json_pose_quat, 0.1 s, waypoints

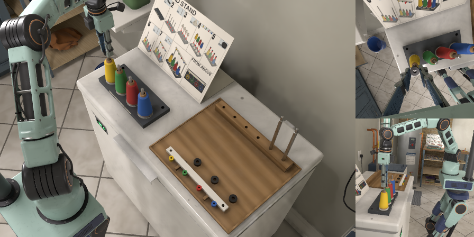R 491 380 196, 1 -1 -100, -9 -100 1, 27. Base. Camera -35 -553 1209, 40 42 -82, 72 -70 -1
{"arm": {"position": [0.491, 0.380, 0.196], "rotation": [0.003, 0.999, -0.046, 0.003], "gripper": 0.027}, "base": [0.000, 0.000, 0.000]}

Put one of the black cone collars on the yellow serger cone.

{"arm": {"position": [0.492, 0.380, 0.193], "gripper": 0.017}}
